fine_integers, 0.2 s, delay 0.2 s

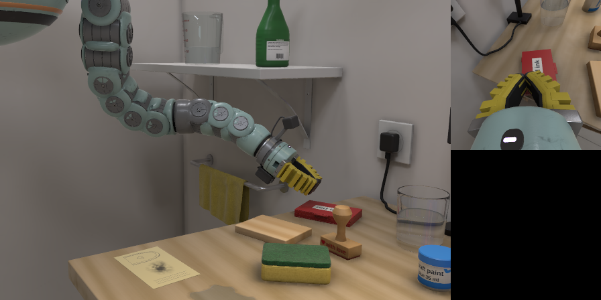R 558 -263 53, 41 -73 -54, -87 -49 0, 0. Camera -99 -963 309, 53 83 -19, 84 -54 0
55789,-26253,5291,20714,-12116,11343,0

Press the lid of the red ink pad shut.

55893,-27892,5384,23780,-9403,11780,20
